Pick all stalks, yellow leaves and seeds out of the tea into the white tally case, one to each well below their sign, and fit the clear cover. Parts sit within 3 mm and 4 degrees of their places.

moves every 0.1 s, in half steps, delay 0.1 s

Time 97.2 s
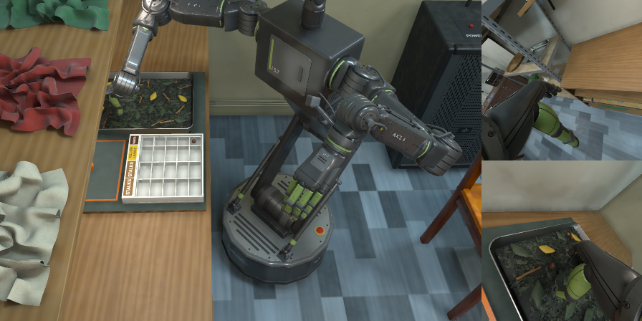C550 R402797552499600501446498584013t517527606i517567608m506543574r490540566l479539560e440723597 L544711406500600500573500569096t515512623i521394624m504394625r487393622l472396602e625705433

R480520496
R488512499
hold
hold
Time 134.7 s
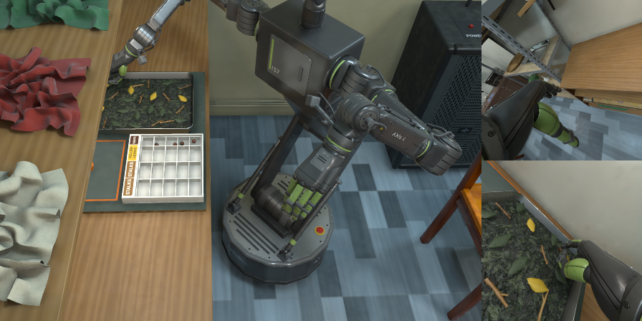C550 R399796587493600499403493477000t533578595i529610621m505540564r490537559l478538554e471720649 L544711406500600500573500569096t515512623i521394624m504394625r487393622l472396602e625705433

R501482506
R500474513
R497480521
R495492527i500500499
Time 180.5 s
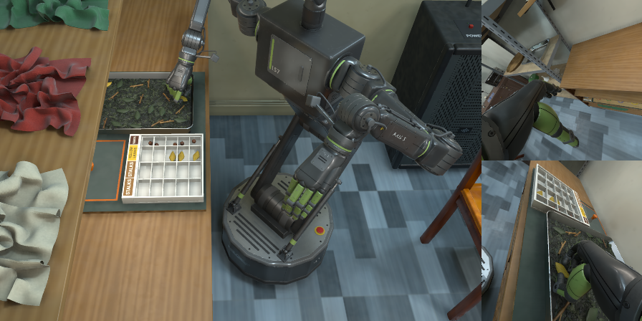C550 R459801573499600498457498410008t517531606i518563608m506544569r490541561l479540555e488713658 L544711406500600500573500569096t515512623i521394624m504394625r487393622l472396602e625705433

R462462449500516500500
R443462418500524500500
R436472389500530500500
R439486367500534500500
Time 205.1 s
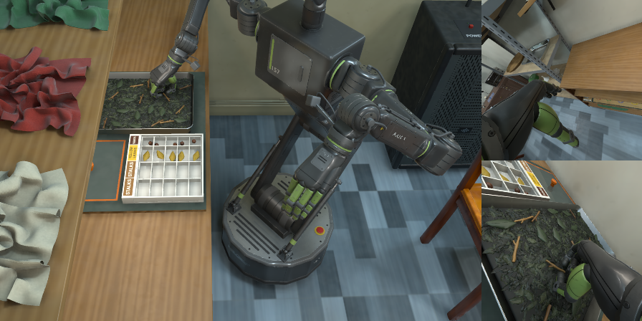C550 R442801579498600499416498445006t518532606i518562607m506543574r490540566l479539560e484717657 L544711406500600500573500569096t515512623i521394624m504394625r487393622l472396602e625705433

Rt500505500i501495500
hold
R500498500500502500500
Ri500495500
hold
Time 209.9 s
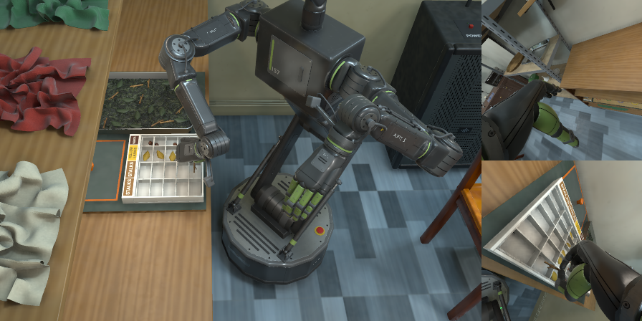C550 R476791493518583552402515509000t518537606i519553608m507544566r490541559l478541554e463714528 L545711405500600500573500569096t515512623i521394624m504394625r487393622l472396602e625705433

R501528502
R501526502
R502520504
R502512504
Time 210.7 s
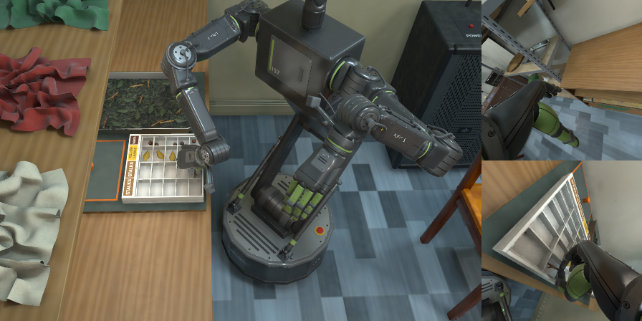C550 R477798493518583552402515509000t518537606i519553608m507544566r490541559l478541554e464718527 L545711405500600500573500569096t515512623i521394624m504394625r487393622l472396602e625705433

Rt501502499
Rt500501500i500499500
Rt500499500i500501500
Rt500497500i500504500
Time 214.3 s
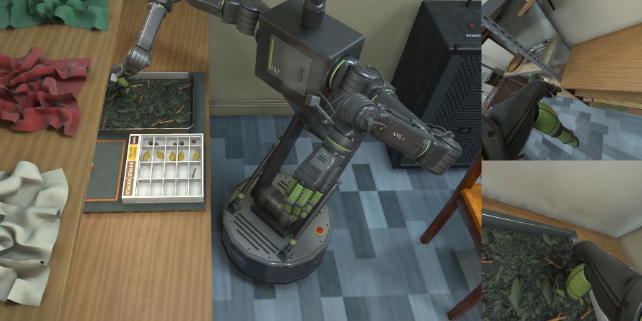C550 R400796577499600501416499555007t518531606i518562608m507544574r490540566l479539560e451717627 L544711406500600500573500569096t515512623i521394624m504394625r487393622l472396602e625705433

hold
hold
hold
hold
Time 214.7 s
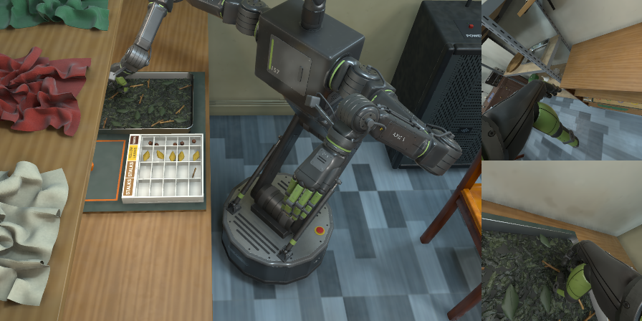C550 R400796578498600501417498555007t518531606i518562608m507544574r490540566l479539560e452717627 L544711406500600500573500569096t515512623i521394624m504394625r487393622l472396602e625705433

hold
R502498499
hold
R502498499
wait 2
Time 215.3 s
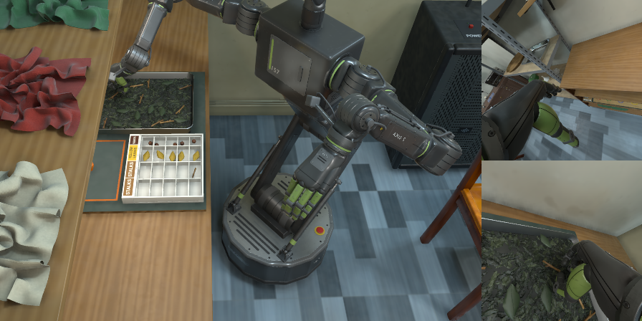C550 R400796577498600501417498555007t518531606i518562608m507544574r490540566l479539560e451717627 L544711406500600500573500569096t515512623i521394624m504394625r487393622l472396602e625705433

hold
R499508503
R497520504500498500500
R495524503
R495522503
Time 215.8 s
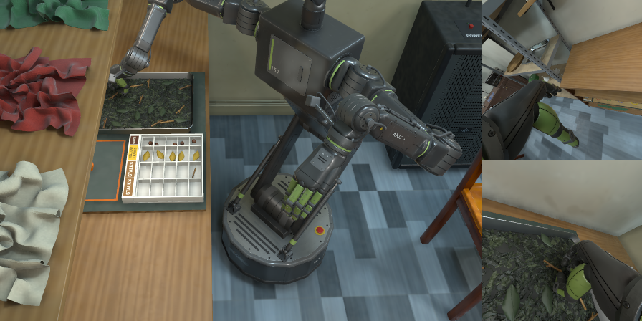C550 R399799577499600501416498555007t518531606i518562608m507544574r490540566l479539560e451717626 L544711406500600500573500569096t515512623i521394624m504394625r487393622l472396602e625705433

R498512501
hold
hold
hold
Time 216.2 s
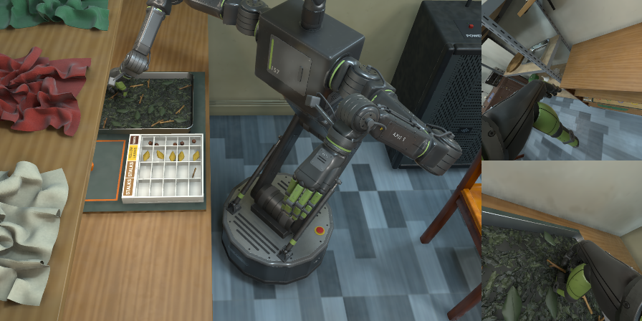C550 R399802577498600501416498555007t518531606i518562608m507544574r490540566l479539560e450718625 L544711406500600500573500569096t515512623i521394624m504394625r487393622l472396602e625705433

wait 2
Rt500505500i500495500
hold
R501498502i501495500
Ri501495500
Rt500501500i501495500
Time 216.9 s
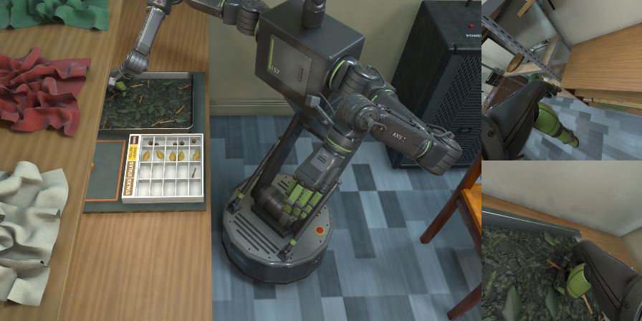C550 R398802578498600501416498555000t518536606i519556608m507544574r490540566l479539560e450718625 L544711406500600500573500569096t515512623i521394624m504394625r487393622l472396602e625705433

Rt500496500i500495500
Rt500499500i500499500
Rt500502499i500498499m500500498r500500498l500500498
Rt500504499m500500497r500500497
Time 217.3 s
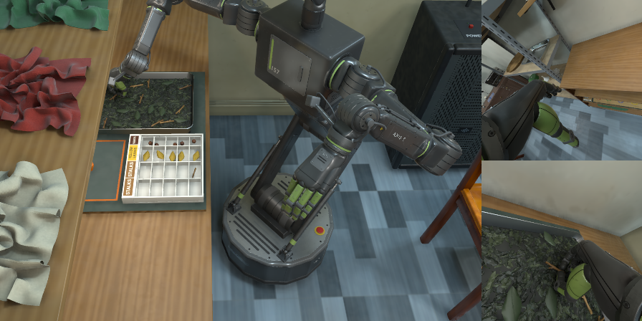C550 R398802578498600501416498555000t518535606i519553607m507544574r490540565l479539559e450718625 L544711406500600500573500569096t515512623i521394624m504394625r487393622l472396602e625705433

Ri500498499m500500497r500500497l501500497
Rt500503499m500500497r500500497
Ri500497499m500500497r500500497l501500498
Rm500500497l500500498
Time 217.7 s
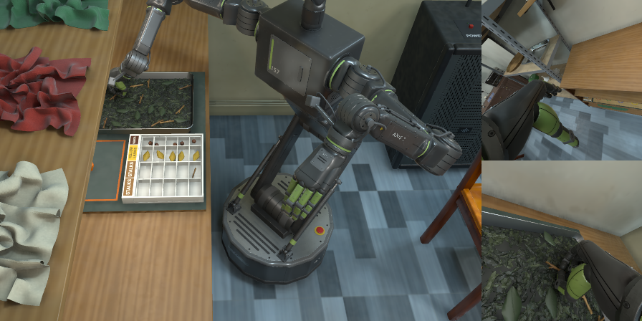C550 R398801578498600501416498555000t517536606i519553608m507544570r490540561l479539556e450718625 L544711406500600500573500569096t515512623i521394624m504394625r487393622l472396602e625705433

Rm500500497r500501498
hold
Rl500501499
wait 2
R507476488504496500500
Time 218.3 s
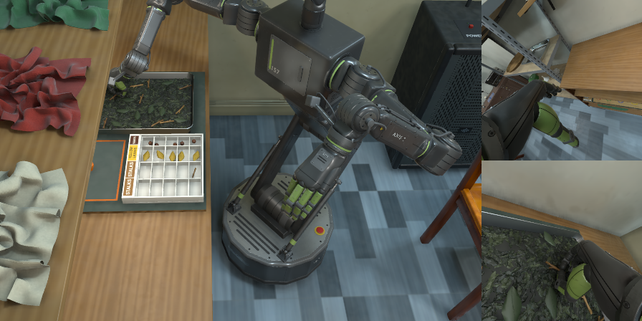C550 R398801578498600501416498555000t517536606i519552608m507544567r490541559l479540554e450718625 L544711406500600500573500569096t515512623i521394624m504394625r487393622l472396602e625705433

R516454468506494499500
R525442441509488496500
R535448419513484494500
R543468400517480494500
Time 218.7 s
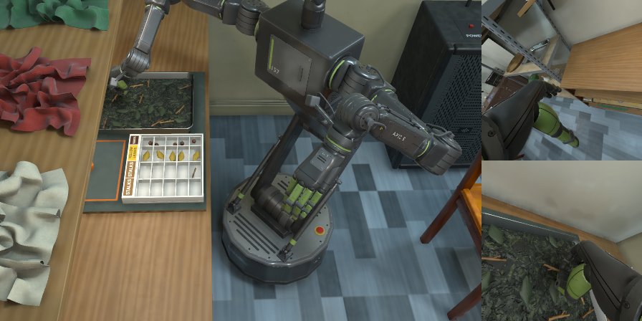C550 R403791566501600508412497547000t517536606i519552608m507544567r490541559l479541554e447715619 L544711406500600500573500569096t515512623i521394624m504394625r487393622l472396602e625705433

R547488389522478494500e460480388
R548498386522478494500
R548496386521478497500
R550498387521478497500
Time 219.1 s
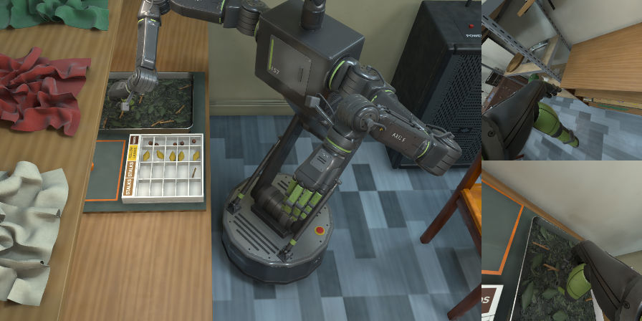C550 R414790542502597524405494531000t517536606i519552608m507544567r490541559l479541554e440712593 L544711405500600500573500569096t515512623i521394624m504394625r487393622l472396602e625705433

R550498387521478497500
R550498387520478499500
R549500388520476499500
R550500387521476501500
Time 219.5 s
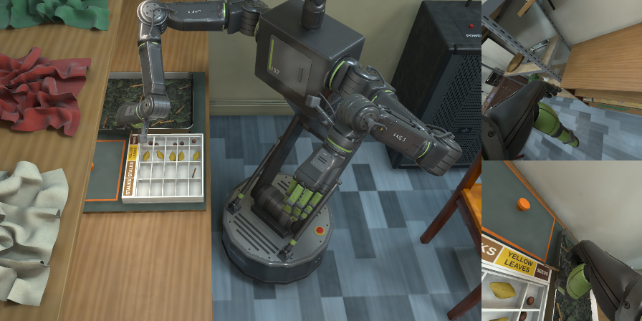C550 R424790517497592539401492513000t517536606i519552608m507544567r490541559l479541554e442713565 L544711405500600500573500569096t515512623i521394624m504394625r487393622l472396602e625705433

R549498390521478501500
R547498398519480502500
R540500412514482502500
R530498437510486502500
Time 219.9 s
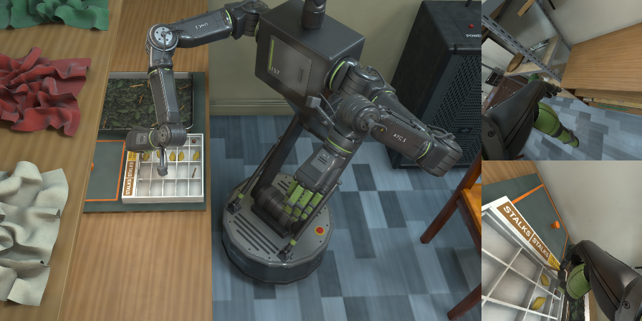C550 R434790495490585551401490497000t517536606i519552608m507544567r490541559l479541554e453717540 L545711405500600500573500569096t515512623i521394624m504394625r487393622l472396602e625705433

R518498463507490501500
R508500485
hold
R499498503498500501500
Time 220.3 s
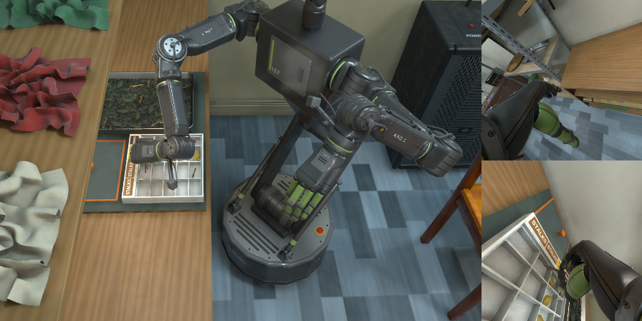C550 R437790490487583554401490492000t517536606i519552608m507544567r490541559l479541554e457718535 L545711405500600500573500569096t515512623i521394624m504394625r487393622l472396602e625705433

hold
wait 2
R500496504
R498496505t501503499i501497498r499501499
R498498505
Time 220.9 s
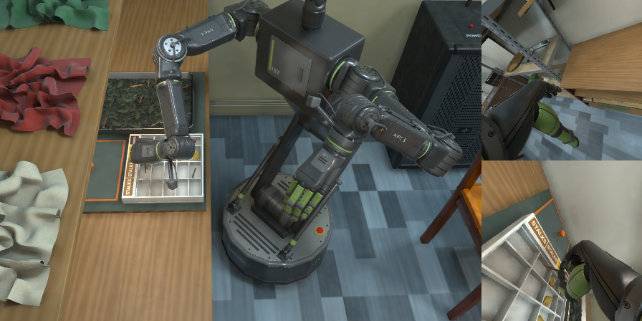C550 R437790490487584553401489492000t517536606i519552608m507544567r490541559l479541554e457717535 L545711405500600500573500569096t515512623i521394624m504394625r487393622l472396602e625705433

hold
hold
R501504502
R501508502
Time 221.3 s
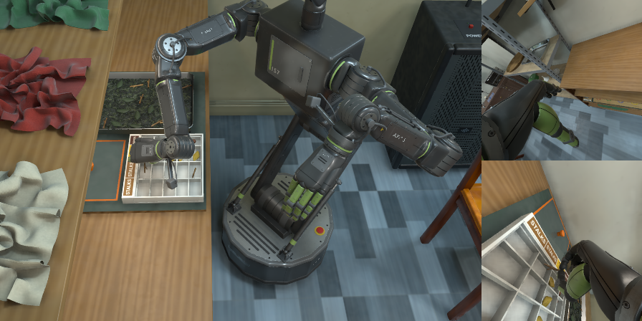C550 R436790490487584553401489492000t518536606i520552608m507544567r490542559l478541554e457718535 L545711405500600500573500569096t515512623i521394624m504394625r487393622l472396602e625705433

R499516503
R499522503
R500526504
R502526504
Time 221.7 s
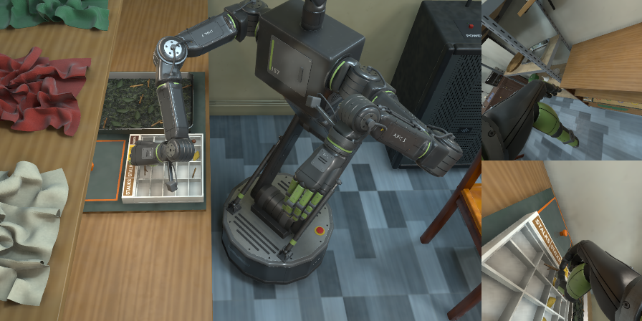C550 R436794490487584553401490492000t518536606i520552608m507544567r490542559l478541554e457721535 L545711405500600500573500569096t515512623i521394624m504394625r487393622l472396602e625705433

R501518502
R501510502
R499504503
hold
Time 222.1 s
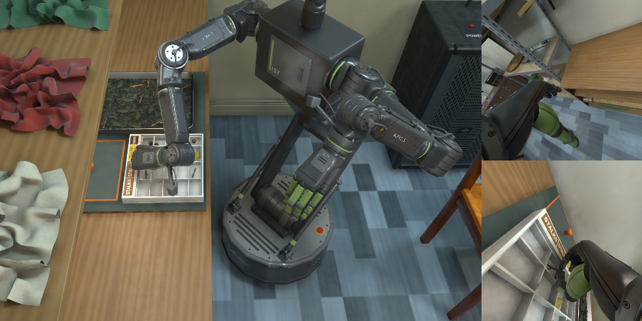C550 R437798490487584553401490492000t518536606i520552608m507544567r490542559l478541554e458723534 L545711405500600500573500569096t515512623i521394624m504394625r487393622l472396602e625705433

hold
hold
Rt500502499i500498499
Rt499500500i500499500
Rt500498500i500502500
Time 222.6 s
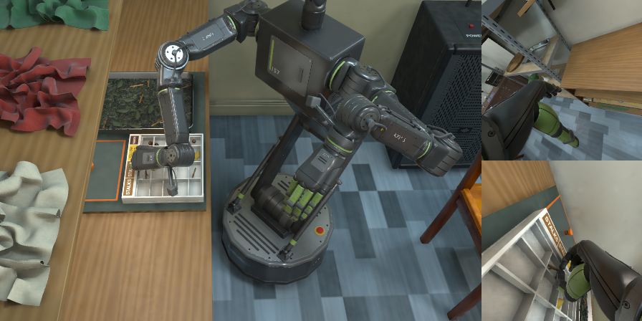C550 R436798490487584553401490492000t518536606i519552608m507544567r490542559l478541554e458723534 L545711405500600500573500569096t515512623i521394624m504394625r487393622l472396602e625705433

Rt500495500i500505500
Rt500494500i499510500m500500502r500500502l500500501
Rt500497500m500500504l500500502
Ri499505500m500500505l500500503
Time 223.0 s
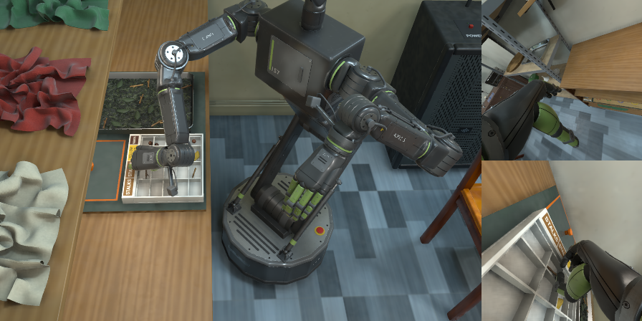C550 R436798490487584553401490492006t517531606i519560608m507544569r490542560l478541555e458723534 L545711405500600500573500569096t515512623i521394624m504394625r487393622l472396602e625705433

Ri499502500m499500505r500500502l500500502
Rr500500502l500500502
Rr500500502
R502496504m500500501r500500502
R502492504r500500502l501500501
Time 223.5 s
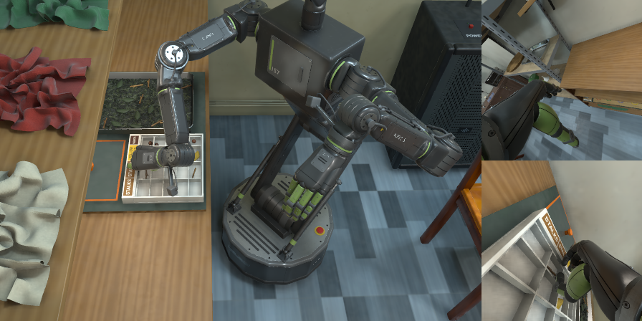C550 R436798490487584553401490492007t517531606i518563608m506544574r490542563l478541558e458723534 L545711405500600500573500569096t515512623i521394624m504394625r487393622l472396602e625705433

R501488502
R499484503l501499501
R499482512498502501500r500499501
R495484527496508500500
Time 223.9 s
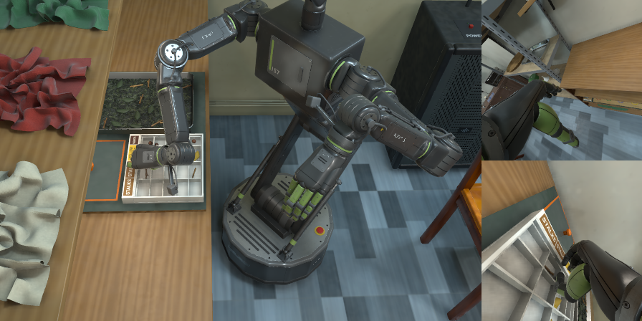C550 R436796490487584553401489492007t517531606i518563608m506543574r490541565l479540559e457721535 L545711405500600500573500569096t515512623i521394624m504394625r487393622l472396602e625705433

R491488551493518499500r500499501l500499501
R486490582488530497500
R482492606483538497500
R478494621479546499500
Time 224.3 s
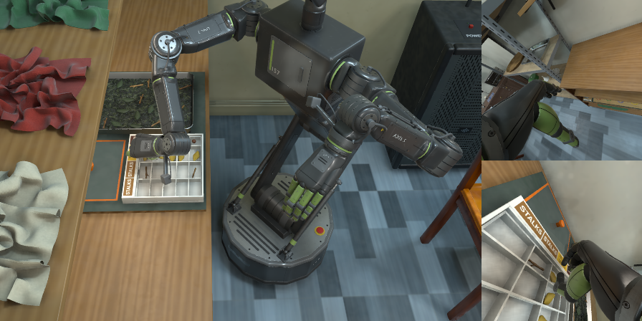C550 R434794503496588548401490509007t517531606i518563608m506543574r490540566l478539560e448718549 L545711405500600500573500569096t515512623i521394624m504394625r487393622l472396602e625705433

R478496630479548503500
R479498632479548503500
R480498629480548505500
R482498628481550507500
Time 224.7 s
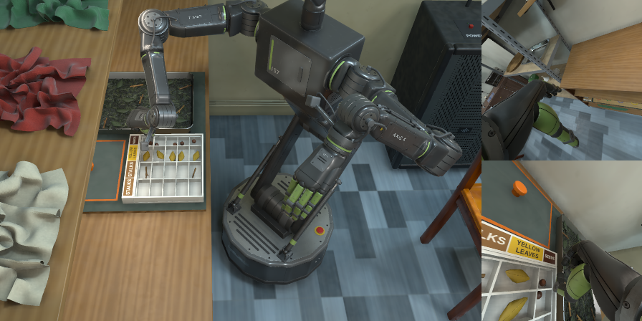C550 R430793530509594532411493545007t517531606i518563608m506543574r490540566l478539560e440717576 L544711406500600500573500569096t515512623i521394624m504394625r487393622l472396602e625705433

R482498628482550509500
R482498630483548510500
R482498630485548514500
R482498630485548516500
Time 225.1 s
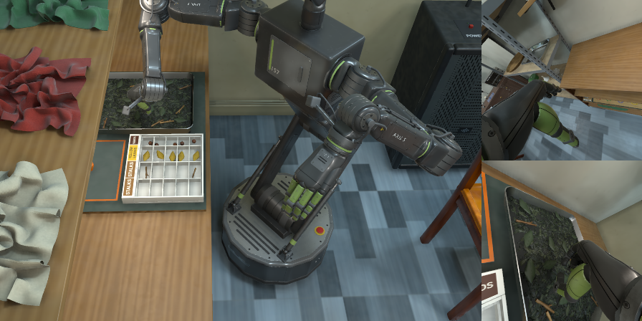C550 R426793557510598515434495575007t517531606i518563608m506543574r490540566l478539560e442717605 L544711406500600500573500569096t515512623i521394624m504394625r487393622l472396602e625705433

R483502623487546515500
R486506611491542513500
R491508588494534510500
R494508561495522509500
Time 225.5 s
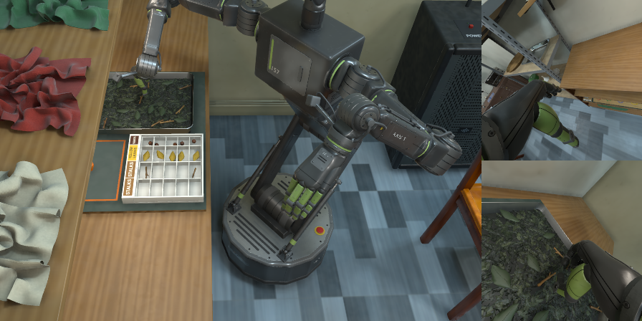C550 R422794582502600504463497593007t517531606i518563608m506543574r490540566l478539560e451718626 L544711406500600500573500569096t515512623i521394624m504394625r487393622l472396602e625705433

R496506533498512505500
R500502513
R502500504501502502500
hold
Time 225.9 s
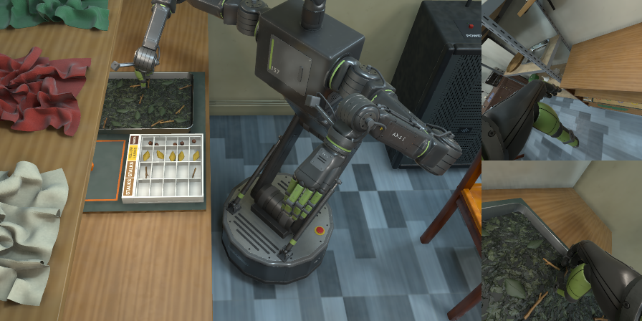C550 R421796589500600502471498596007t517531606i518563608m506543574r490540566l478539560e452719629 L544711406500600500573500569096t515512623i521394624m504394625r487393622l472396602e625705433

R502498499500500500500
R501504502
R496514506500502500500
R494522510500504500500
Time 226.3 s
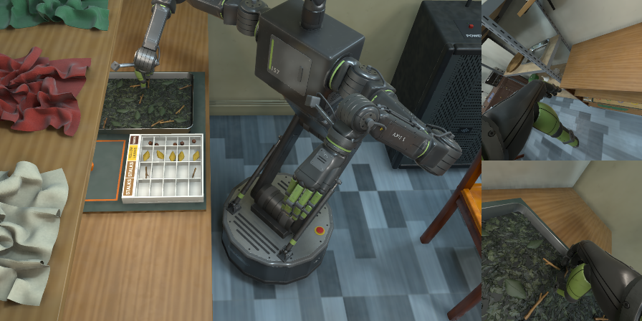C550 R421797589499600502471498596007t517531606i518563608m506543574r490540566l478539560e452719628 L544711406500600500573500569096t515512623i521394624m504394625r487393622l472396602e625705433

R494524510500504500500
R497518508500504500500
R500506504
hold
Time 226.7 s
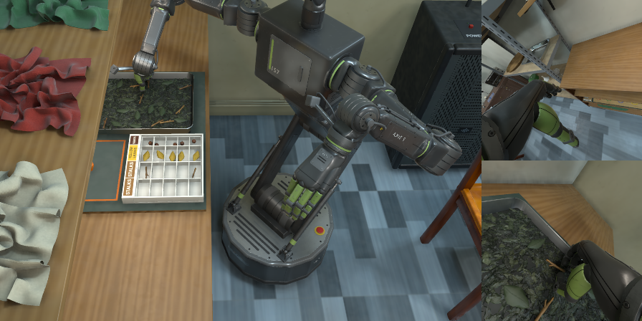C550 R419801591500600502474498597007t517531606i518563608m506543574r490540566l478539560e452720627 L544711406500600500573500569096t515512623i521394624m504394625r487393622l472396602e625705433

hold
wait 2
R502498499
hold
R502498499
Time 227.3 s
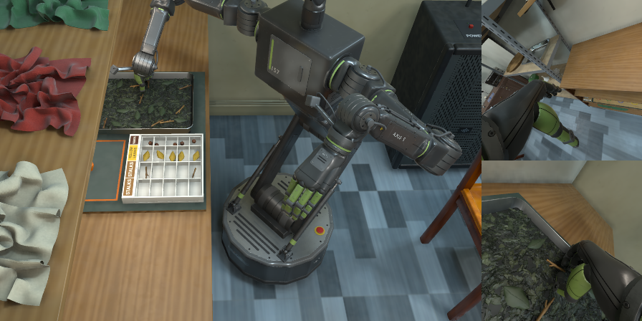C550 R419801590500600502474498597007t517531606i518563608m506543574r490540566l478539560e451720627 L544711406500600500573500569096t515512623i521394624m504394625r487393622l472396602e625705433

hold
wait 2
R501504502
R501508502
R503498501
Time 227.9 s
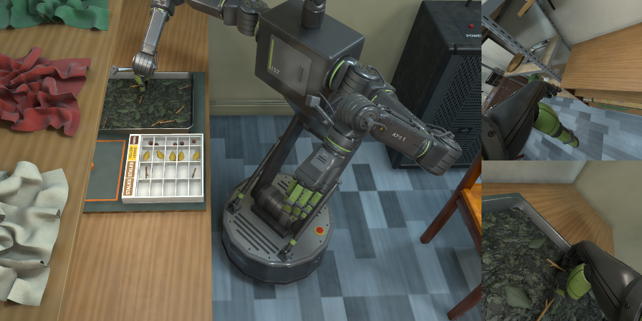C550 R419802590499600502474498597006t517532606i518563607m506543574r490540566l478539560e451720627 L544711406500600500573500569096t515512623i521394624m504394625r487393622l472396602e625705433

hold
hold
R501498502
hold
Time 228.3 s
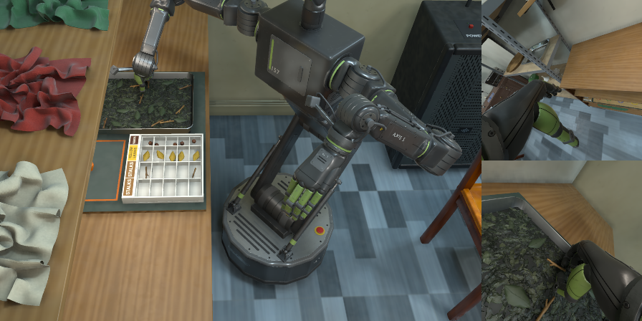C550 R419801590500600502474498597007t517531606i518563608m506543574r490540566l478539560e451720627 L544711406500600500573500569096t515512623i521394624m504394625r487393622l472396602e625705433

hold
R501498502t500505500i500495500
hold
Ri501495500
R501498502i501495500
Rt500501500i501495500
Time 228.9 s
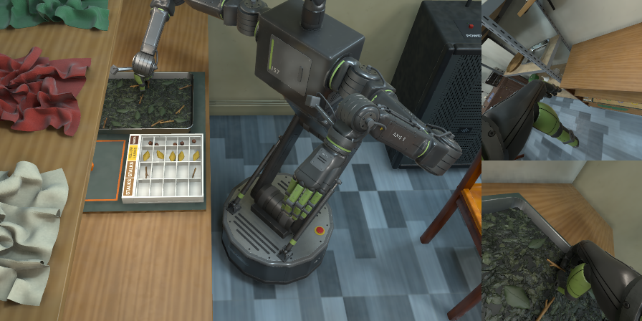C550 R419801590500600502474498597000t517536606i519558608m506543574r490540566l478539560e451720627 L544711406500600500573500569096t515512623i521394624m504394625r487393622l472396602e625705433

Rt500501500i500495500
Rt500498500i500499500
Rt500501499i500498499m500500499r500500499l501501498
Ri500498498m500500497r500500497
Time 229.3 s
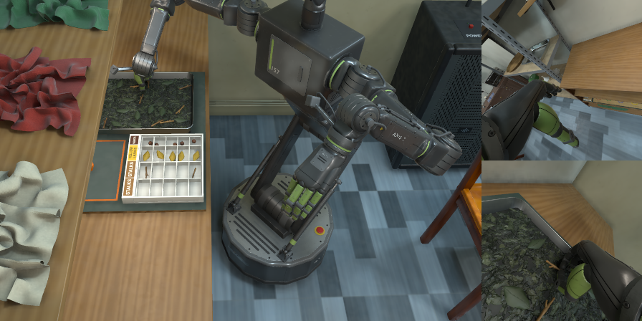C550 R419801590500600502474498597000t517536606i519554608m506543574r490540566l478539560e451720627 L544711406500600500573500569096t515512623i521394624m504394625r487393622l472396602e625705433

Rt500503499i500497499l501500497
Rm500500497r500500497l500500497
Rm500500497r500500497
R502496499m500500497l500500498
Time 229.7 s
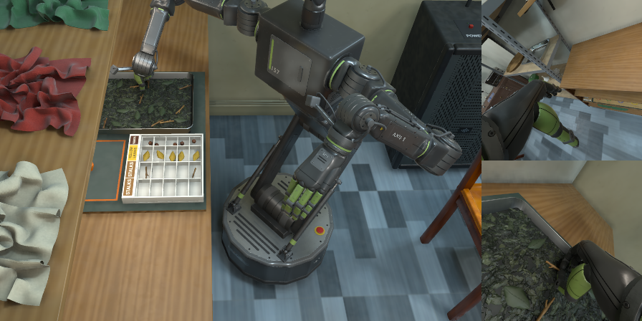C550 R419801590500600502474498597000t517537606i519553608m506544570r490540562l479539556e451720627 L544711406500600500573500569096t515512623i521394624m504394625r487393622l472396602e625705433

R509476487499496498500t501503499m500500497r500501498l500501498
R517454470500490496500i501497498
R530444446500482491500
R541448423501474488500
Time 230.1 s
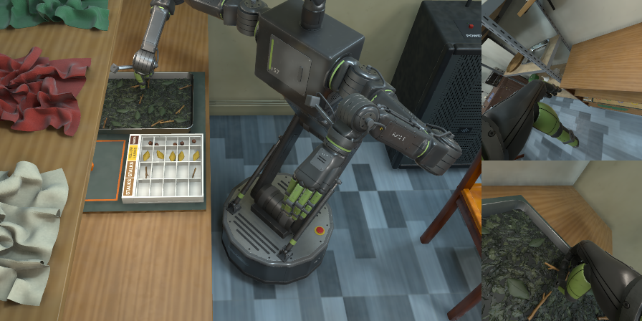C550 R422795586502600502469498595000t517537606i519553608m506544567r490541560l478540554e451719626 L544711406500600500573500569096t515512623i521394624m504394625r487393622l472396602e625705433

R550468405502468486500
R554488395503466483500
R557498391503464483500e461494399
R556500389504464485500e466482388 Le503500501
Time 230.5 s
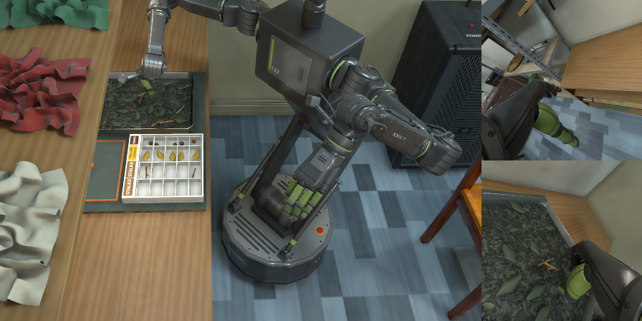C550 R433789564512599506447502585000t518537606i520553608m506544567r490541560l478541554e443717609 L544711406500600500573500569096t515512623i521394624m504394625r487393622l472396602e625705433

R556498389506464484500e475478377
R558498390507464483500e485472367
R558498390508466485500e496478371
R556498389508464485500e508502372
